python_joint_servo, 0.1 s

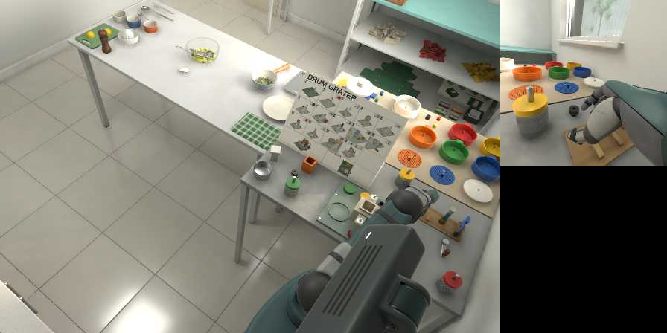R joints 92 69 71 -18 43, 67 -776 915, 39 -46 -80, -57 -80 18, 29, tips 15 16 125, 15 76 125, 7 44 74. Torso joints 734. Base. Camera -20 417 2150, 41 -47 -78, -69 -72 7
arm.servo_j([1.605, 1.209, 1.241, -0.318, 0.749])
arm.gripper.move(0.029)
arm.move_thumb(0.015, 0.016, 0.125)
arm.move_index(0.015, 0.076, 0.125)
arm.move_middle(0.007, 0.044, 0.074)
torso.move(0.734)
base.move(0.000, 0.000, 0.000)

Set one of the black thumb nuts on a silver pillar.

arm.servo_j([1.615, 1.280, 1.120, -0.291, 0.802])
arm.gripper.move(0.027)
arm.move_thumb(0.015, 0.017, 0.125)
arm.move_middle(0.007, 0.044, 0.075)
